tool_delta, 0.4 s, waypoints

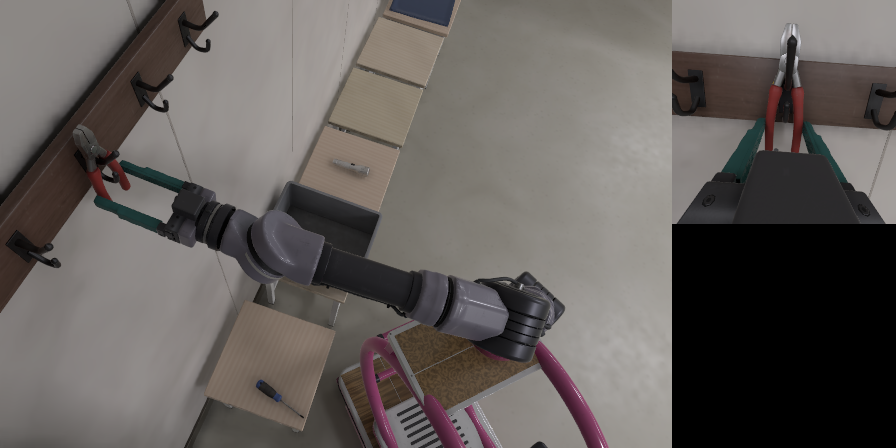R -271 633 373, -94 -9 33, 33 2 94, 54. Camera 2287, 7 89 45, 100 -8 0

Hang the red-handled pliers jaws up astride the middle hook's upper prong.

R493500499500500500526
